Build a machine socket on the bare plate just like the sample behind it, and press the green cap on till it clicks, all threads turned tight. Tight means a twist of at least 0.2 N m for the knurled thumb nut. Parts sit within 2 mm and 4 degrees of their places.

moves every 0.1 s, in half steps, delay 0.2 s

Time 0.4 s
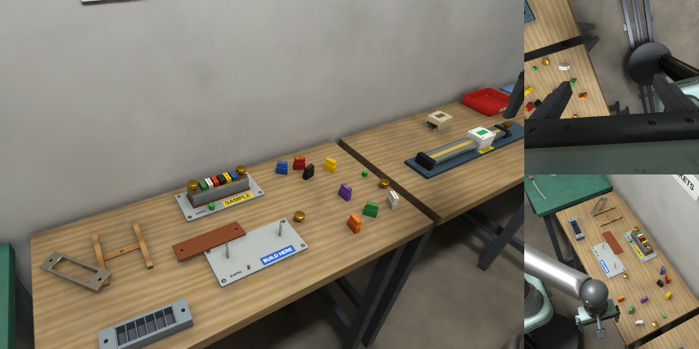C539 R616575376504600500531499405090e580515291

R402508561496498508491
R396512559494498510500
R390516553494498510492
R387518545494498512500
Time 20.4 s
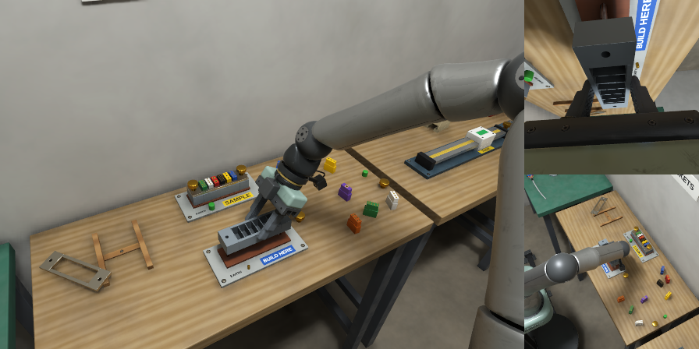C539 R501642374451583473548500413047e585540342

hold
hold
R500504502
R500512500
R500518500
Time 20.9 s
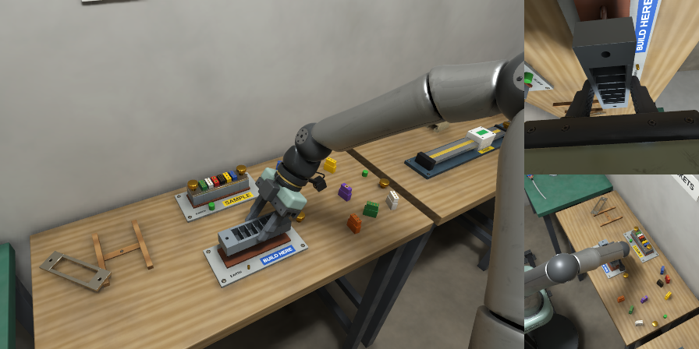C539 R501642374451583473548500413047e585540343

R500522500
R500522500
R500518500
R500512500
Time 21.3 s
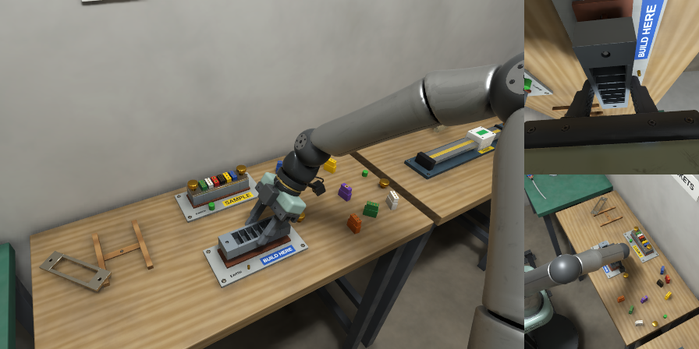C539 R501647374451583473549500413047e584543345

R502510500
R502506500
R500504500
hold
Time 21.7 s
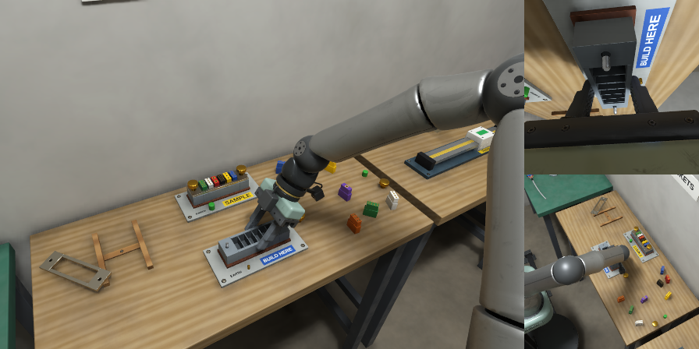C539 R501650374451583473549500413047e584544347

hold
R500498500
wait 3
R500500500500500500510
hold
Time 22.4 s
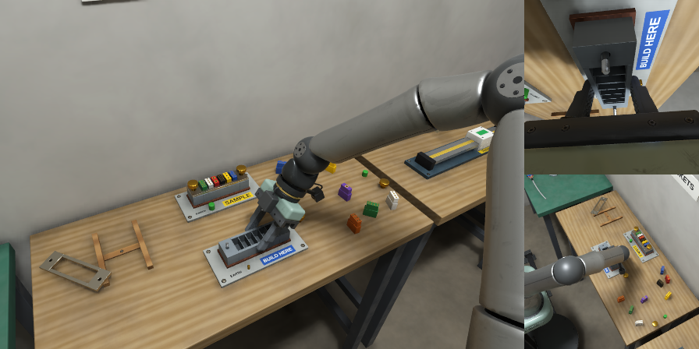C539 R501650374451583473548500413047e584544347

hold
hold
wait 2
R500486500
R502472502500502500500
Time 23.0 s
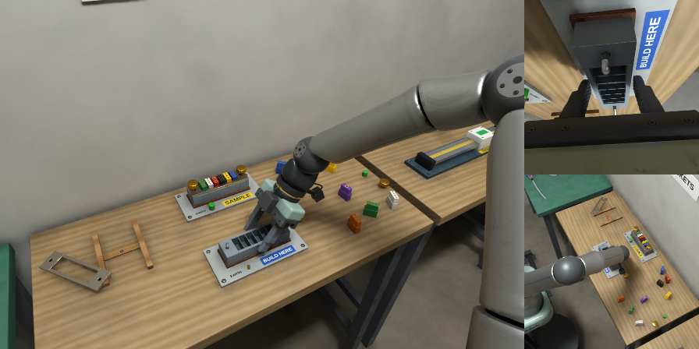C539 R501650374451583473548500413057e584544347

R516462506500510500500
R532458513500522500500
R547464521500540498500
R559476528500556498500
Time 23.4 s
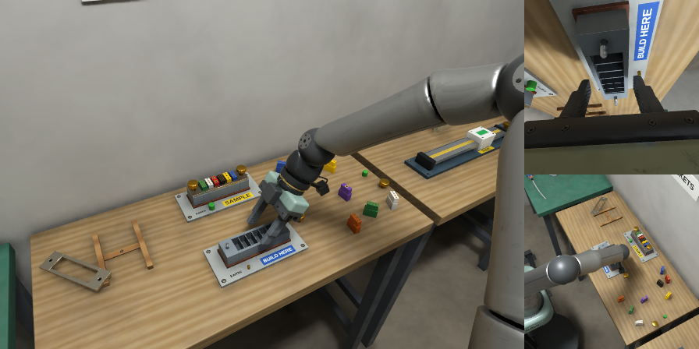C539 R504643376449583478541500409057e587539340

R565484530500566496500
R567488532500570496496
R567492532500572496500
R567496532500572496500
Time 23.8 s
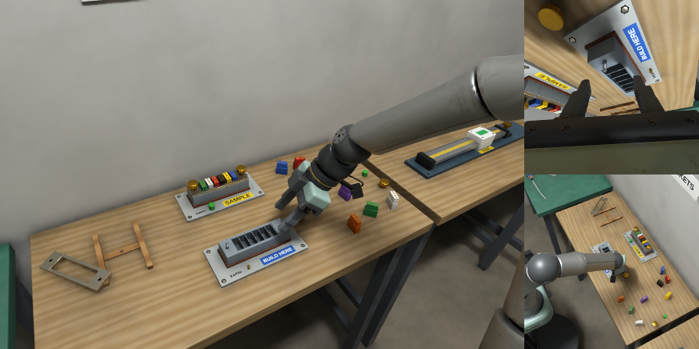C539 R518638383447585504493500400053e590529326

R565496530498572496500
R567498528498572496495
R569500526498572496500
R567502526498570498500
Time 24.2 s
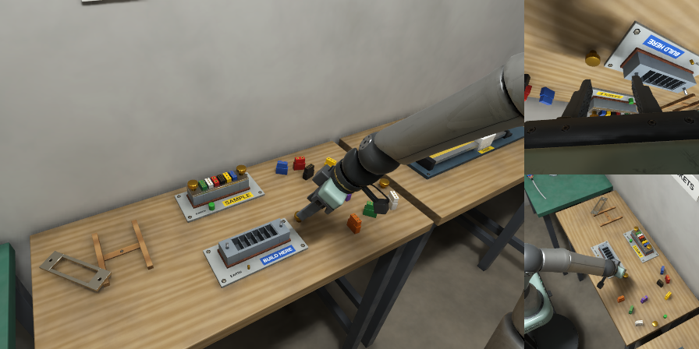C539 R534637389459586530441500420048e585522315

R563502524498566498500
R559504520496560498500
R555504520496558498500e448496494
R557504520498556498500e448500498
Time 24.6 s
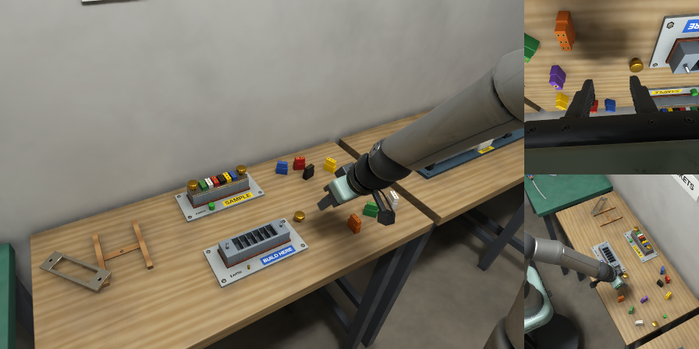C539 R548638394480587544409499459048e574519310

R559506518498556498500e444504504
R563510518496560498500e440508512
R569514520496562498500e435516522
R567516520498554500500e445518528
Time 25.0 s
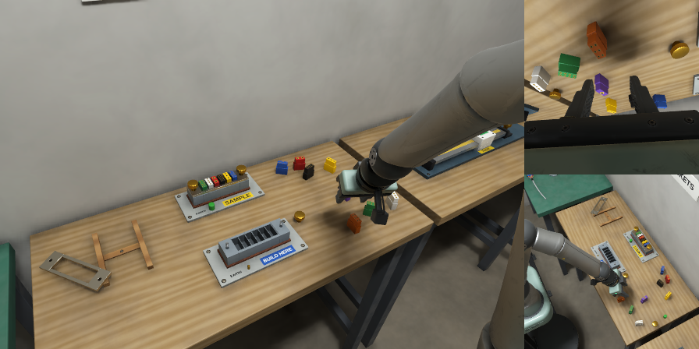C539 R563640399504589546400500508048e563520311

R559518518498540500500
R544518513498524498500
R524514507500510498500
R512508502
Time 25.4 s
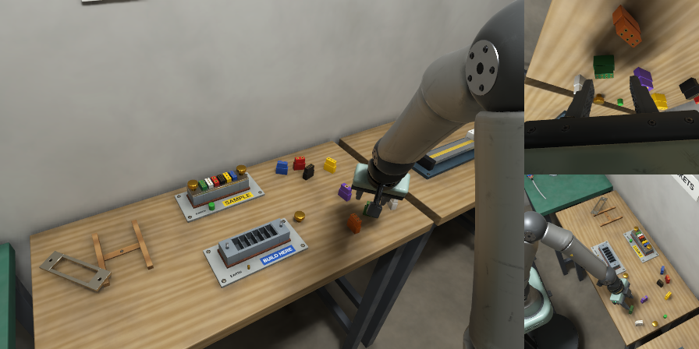C539 R574643403515589543406500533048e555524317

hold
hold
hold
R500508502
R500518506
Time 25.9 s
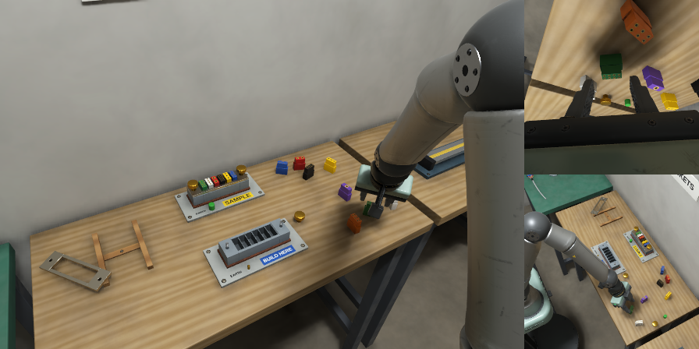C539 R575644403516589543406500534048e555524318

R500524508
R500526506498500500489
R500520502
R500512502
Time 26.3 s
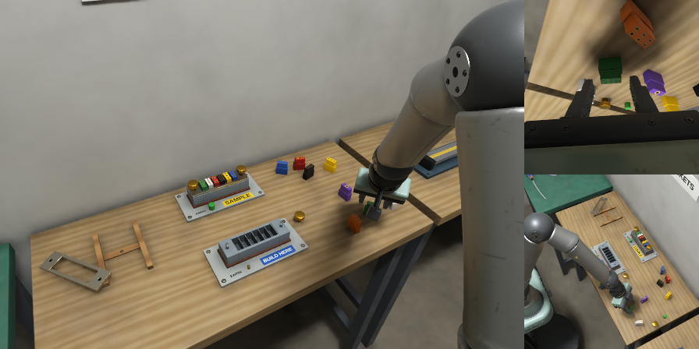C539 R575649404516589542406501534036e554527323

hold
R500502500
R500500498500500502463
hold
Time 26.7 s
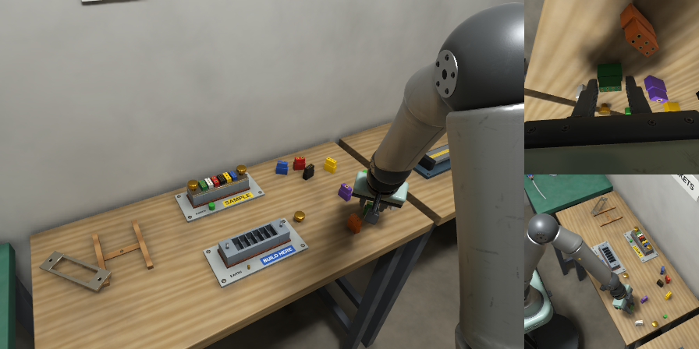C539 R575650404516589542406501534037e554527324

hold
hold
hold
hold
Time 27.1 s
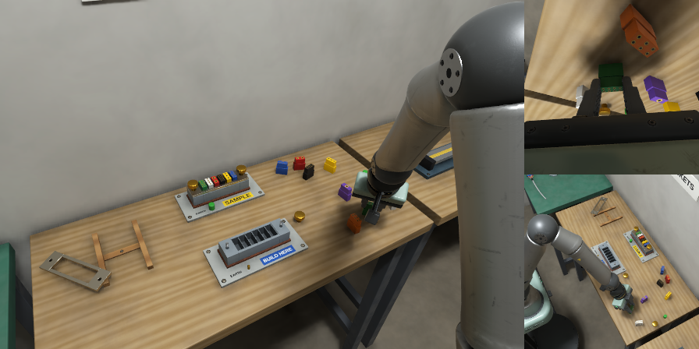C539 R575650404515589542406500534028e555527324

R500486500
R494470500500498500500
R478454493500486500500
R458444487500470500500
R441446480500454500500
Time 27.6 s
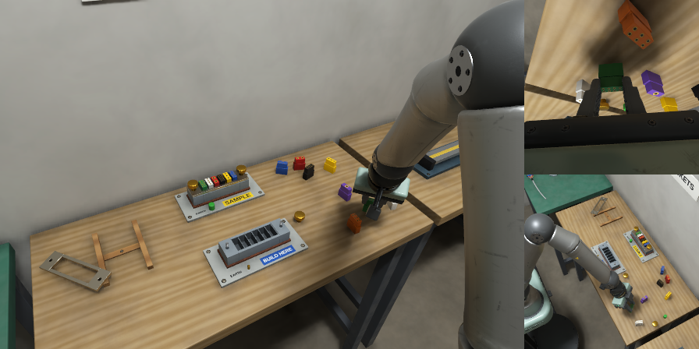C539 R573644404513589543405500530028e556524319

R425460476500442500500
R419472472500434500500
R415476469500428502500
R415482467500426502500
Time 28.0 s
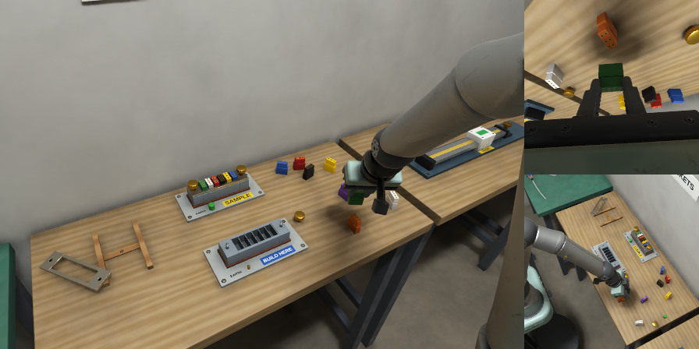C539 R555634397492589544402500481028e567519308

R417486467500426502500
R417490467500426502500
R419494468500426502500
R419496468500426502500
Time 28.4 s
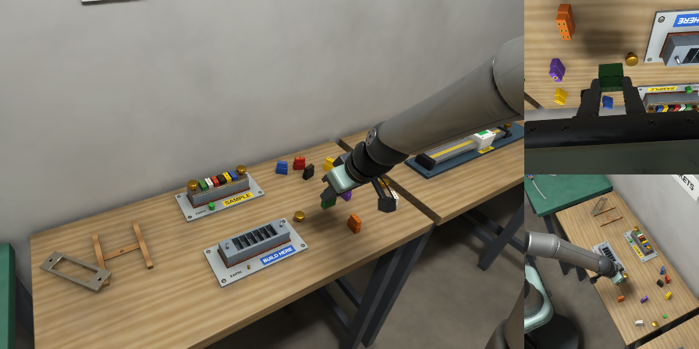C539 R537631390469589533428500431028e575518306

R421496466500426502500
R421498464500426502500
R423500464500428502500
R421504464500428500500
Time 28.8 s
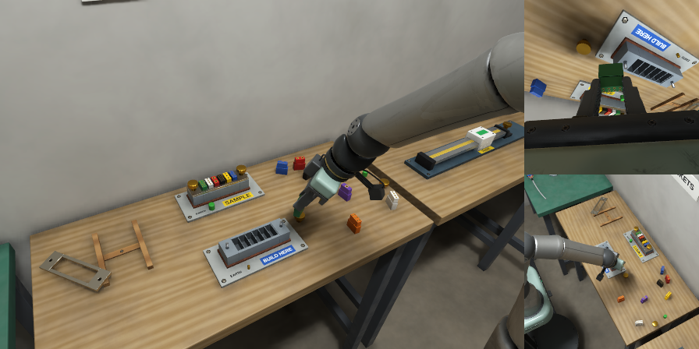C539 R521630383456589514470500405028e579521313

R419506462500428500500
R419510460500432502500
R423514462500438502500
R433520470500454500500
